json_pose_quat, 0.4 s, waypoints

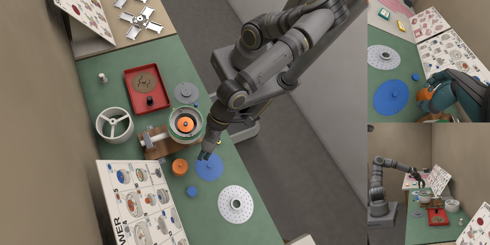R 405 326 140, 0 0 -100, 77 64 0, 31, tips 13 18 105, 20 61 105, 5 61 105. Base. Camera 575 450 804, -19 -33 -92, -93 37 5
{"arm": {"position": [0.405, 0.326, 0.140], "rotation": [0.003, 0.426, 0.905, -0.001], "gripper": 0.031, "thumb": [0.013, 0.018, 0.105], "index": [0.020, 0.061, 0.105], "middle": [0.005, 0.061, 0.105]}, "base": [0.000, 0.000, 0.000]}

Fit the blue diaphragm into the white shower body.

{"arm": {"position": [0.388, 0.361, 0.049], "rotation": [-0.001, 0.430, 0.903, -0.002]}}
